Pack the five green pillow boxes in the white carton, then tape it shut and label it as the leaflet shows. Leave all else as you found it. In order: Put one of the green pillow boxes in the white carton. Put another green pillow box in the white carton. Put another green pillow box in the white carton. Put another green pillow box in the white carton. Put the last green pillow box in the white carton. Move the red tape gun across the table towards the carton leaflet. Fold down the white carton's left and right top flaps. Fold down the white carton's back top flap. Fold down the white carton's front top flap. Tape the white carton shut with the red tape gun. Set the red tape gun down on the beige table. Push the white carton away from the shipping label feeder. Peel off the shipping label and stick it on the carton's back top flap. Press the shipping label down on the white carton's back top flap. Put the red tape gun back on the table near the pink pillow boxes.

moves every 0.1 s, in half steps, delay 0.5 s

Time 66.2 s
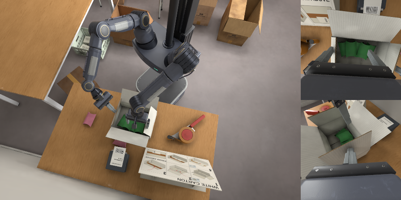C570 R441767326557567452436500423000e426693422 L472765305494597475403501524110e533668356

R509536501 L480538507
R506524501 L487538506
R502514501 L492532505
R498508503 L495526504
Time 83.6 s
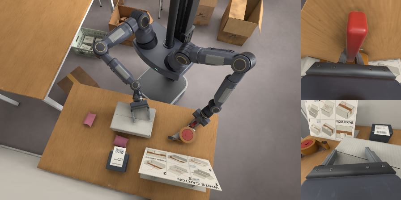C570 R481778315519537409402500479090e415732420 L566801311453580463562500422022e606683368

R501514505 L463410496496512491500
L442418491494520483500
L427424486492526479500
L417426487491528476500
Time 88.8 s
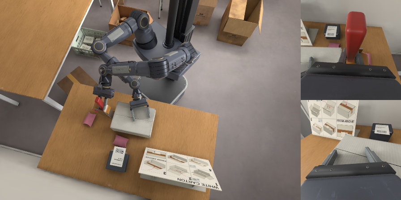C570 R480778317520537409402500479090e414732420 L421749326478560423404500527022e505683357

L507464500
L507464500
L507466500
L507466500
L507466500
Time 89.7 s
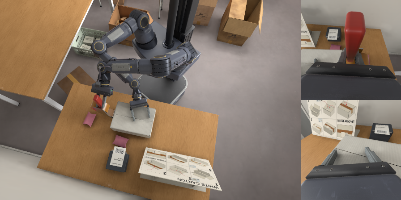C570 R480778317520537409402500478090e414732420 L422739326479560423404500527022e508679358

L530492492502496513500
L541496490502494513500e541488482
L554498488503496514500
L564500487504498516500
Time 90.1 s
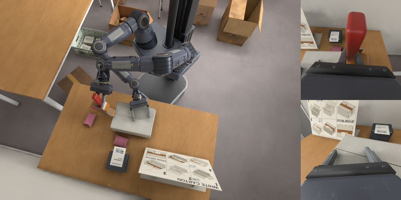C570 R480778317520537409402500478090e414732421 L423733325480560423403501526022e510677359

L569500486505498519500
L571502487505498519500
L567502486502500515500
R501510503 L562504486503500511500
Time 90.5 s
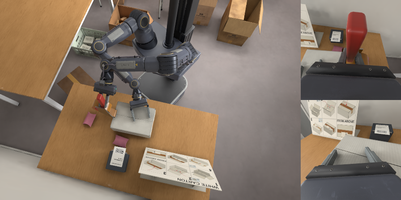C570 R480778317520537409402500478090e414732421 L430732323478560423403493522022e519673356

R501496503 L554504488502498508500
R500482507 L546504490502498508500
R502474532 L542504492500500507500
R503476558 L539504493501500505500
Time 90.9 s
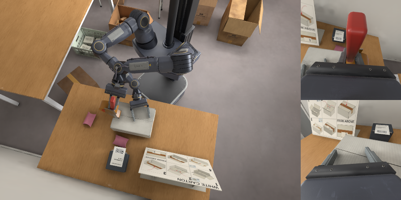C570 R480778317520537409402500478090e414732421 L444732320469559425405478521022e536667356

R499488576 L534502494501500503500e530496504
R496496581 L529502494501500503500
R492500584 L531504495501500505500
R488500579 L535504493500500507500
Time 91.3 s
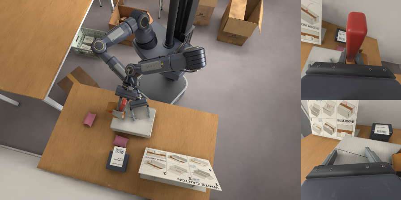C570 R480776317520538409402500478090e413728422 L455732318465557426407469520022e547663359

R482500566 L546504490502500508500
R476500548 L552506487503500511500
R468500537 L562506486502498513500
R463500531 L568508484502498515500
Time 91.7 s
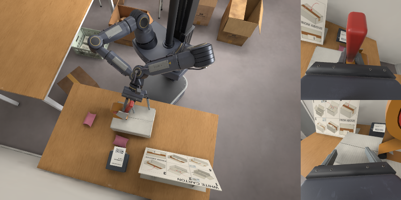C570 R480774333520538410402500478090e406729431 L462733316462556427409465520022e554662361

R453500523 L570508484502500515500
R442498514 L572508485502500515500
R435496508 L574510486502500515500
R434496505 L571512487504500516500
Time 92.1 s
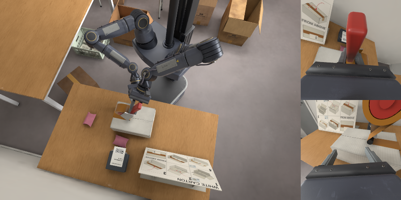C570 R475774346520537409402500478090e400729441 L472734314456554428413456520022e563658368

R456498499 L555510491503500511500e531504511
R481498493 L539510493501498505500e539516493
R493498489 L532508493502498504500e552530482
R496498488 L535508493501500503500e561536483
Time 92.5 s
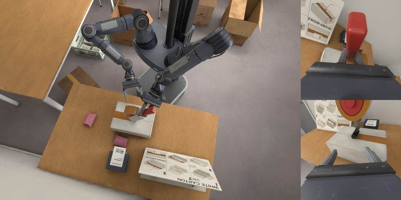C570 R464774350520538410402500478090e396726453 L487736311450550429419444518022e572655377

R497498486 L537506492500500504500e563536489
R493498468 L547510491502500508500e581554490
R489496444 L558512488503500511500e606578494
R491498429 L567514486502498513500e607590504
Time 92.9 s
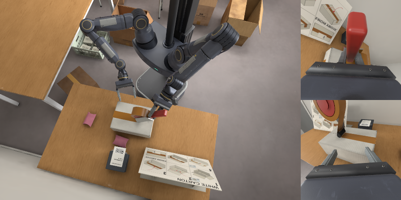C570 R456774349520538410402500478090e395725457 L496738309445546431425436517022e581658377

R493500426 L561514488502498513500e592586513
R495504430 L555512491502498513500e575578519
R496508440 L548512489501500510500e559566522
R495518457 L542512492501500510500e548560522
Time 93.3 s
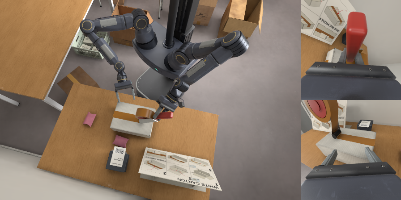C570 R454773343520538410402500478090e396724452 L505740307442544432430431516022e600671375

R496524479 L536512494502500508500e536550522
R497522493 L534510494501500505500e530542520
R498516499 L534510494501500505500e525540520
R499512502 L535512495502498508500
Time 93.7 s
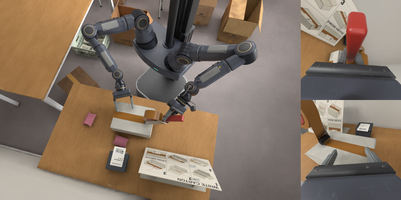C570 R453774328520538410402500478090e401724440 L517742304438539432437423514022e617688379

L539514493501498510500
L540514491502500508500
L532510493503500511500
L525512497502500513500
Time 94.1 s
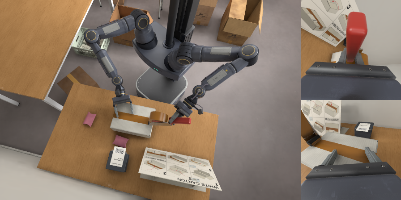C570 R452778323520537409402500478090e402729438 L525745302434535433444418513022e625700384

L517516499502500513500
L507520497503500511500
L494518499503502511500
L486514501503504511500
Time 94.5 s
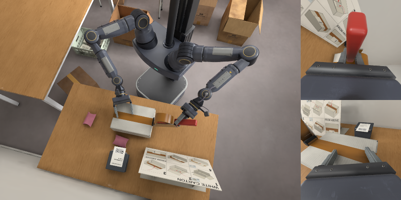C570 R452778323520537409402500478090e402729438 L533748300433532433449415511022e629706389

L486512503
L488514504501502505500
L490518506
L492522505
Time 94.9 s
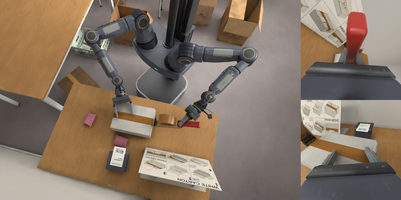C570 R452778323520537409402500478090e402729438 L536753299430528434455411510022e631716390

L492522505
L491522504
L490522506
L491522507
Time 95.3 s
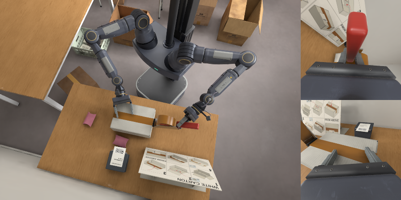C570 R452778323520537409402500478090e402729438 L535757299429527435457411510022e632721388

L490520506
Re500504496 L479494508499502495500e497508489
L462466512493502480500
L450452517492502470500
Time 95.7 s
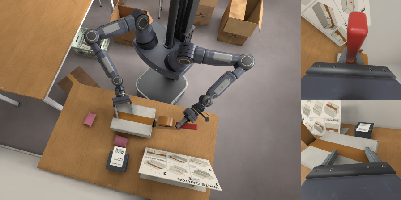C570 R452778323520537409402500478090e402729438 L535763299429527435456411510022e632727388

L448454518493502468500
L449454516492504470500
L449458516492502470500
L449464516492502470500
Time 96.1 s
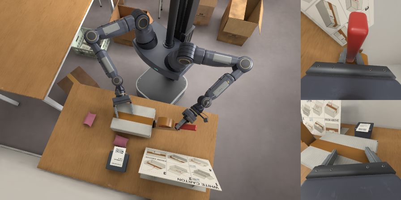C570 R452778323520537409402500478090e402729438 L533765299431529434452413511022e631727386

L451468515491502472500
L465476512495502485500
R500512504 L484488507
L515496502503500511500
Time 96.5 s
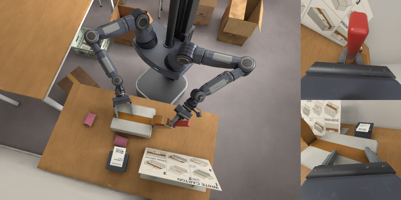C570 R452778323520537409402500478090e402729438 L524756302441543432430431517022e625711375

L544496496504498516500
L575490487506496522500
L589484483504498524500
L562484490501500517500
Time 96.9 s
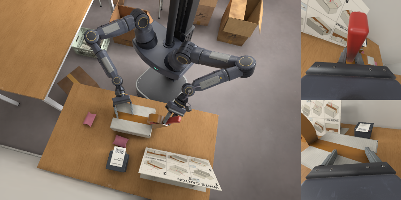C570 R452778323520537409402500478090e402729438 L517751304451551429417447519022e617700367

L522492499
hold
hold
L498496503501500503500
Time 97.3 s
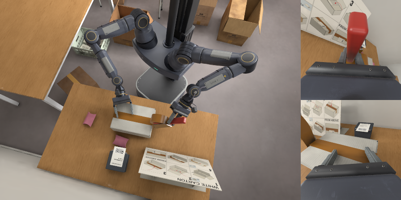C570 R452778323520537409402500478090e402729438 L528751302445547431424437516022e625699383

hold
R500502504 L504492493
R500482504 L517482475
R500460504 L533472461504496505500
